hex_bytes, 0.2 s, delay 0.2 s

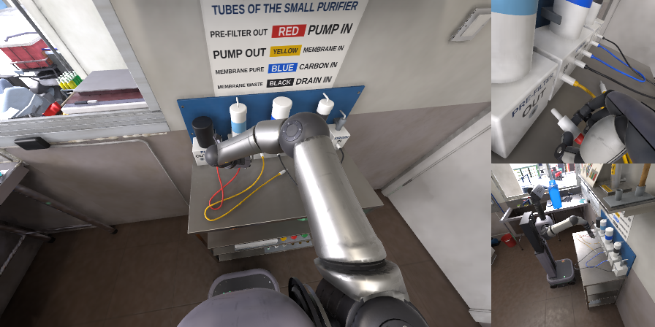R -19 555 437, -11 89 44, 99 8 9, 3, tips 15 27 90, 15 49 91, 5 38 52, -8 36 47. Base. Head -8 52. Camera 608, 0 79 62, 100 0 0

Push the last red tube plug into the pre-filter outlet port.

8047FD81E800800800FFF8037CD8257F3831826800800800800800800800800800800800
